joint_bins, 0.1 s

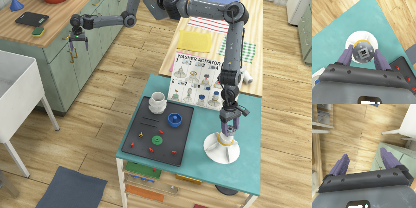R joints 15 -5 -1 87 18 -98 87, 529 -203 73, 8 13 -99, 97 -23 4, 94. L joints 62 128 -113 87 -34 0 -28, -40 833 182, -5 37 -93, 99 13 0, 62. Torso joints 570. Base. Camera 638 1391 1238, -28 -60 -75, -93 37 4

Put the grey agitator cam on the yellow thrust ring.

128 128 128 128 128 128 128 255 130 126 125 127 130 128 128 148 128 128 128 128
